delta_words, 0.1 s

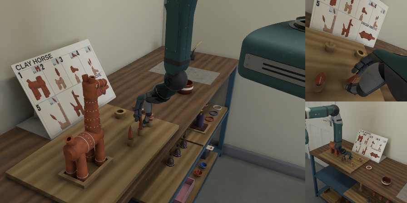R -23 565 934, -18 98 -11, -51 0 86, 28, tips 15 25 124, 21 68 125, 4 68 125. Base. Camera 648, 2 46 89, 100 -4 0

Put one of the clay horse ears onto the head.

R left 1 down 5 near 1 tipaway 0t500501500i500500500 B500500500
